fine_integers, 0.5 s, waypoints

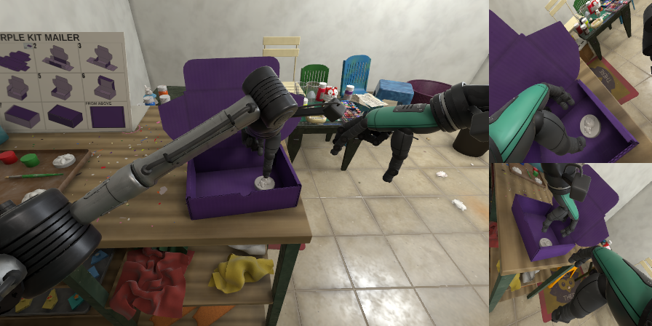R 534 -241 928, 8 12 -99, 67 73 14, 88, tips 15 -5 124, 24 98 126, 6 98 125, -10 40 66, -22 39 60. L 596 -62 881, 0 0 -100, -100 3 0, 59, tips 15 -10 125, 24 -84 126, 6 -84 125, -10 -41 66, -22 -40 59. Base. Head -2 26. Camera 199 -3 1205, 77 -2 -64, -3 -100 1
53378,-24070,92794,11206,28884,2199,8831,1500,-509,12437,2371,9829,12557,595,9816,12549,-1031,4036,6592,-2161,3912,5975,59552,-6236,88111,-21846,22510,36,5919,1520,-955,12453,2364,-8396,12578,621,-8351,12533,-956,-4059,6557,-2186,-4000,5852,0,0,0,-279,4487

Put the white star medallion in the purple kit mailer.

53382,-24059,92775,11207,28885,2195,8821,1500,-471,12464,2365,9801,12558,595,9790,12546,-1040,4036,6550,-2110,3915,5939,58318,5239,91438,-24477,19644,55,5926,1530,-910,12454,2361,-8437,12575,618,-8368,12536,-956,-4062,6574,-2084,-3899,5943,5,-19,-1,-277,4488
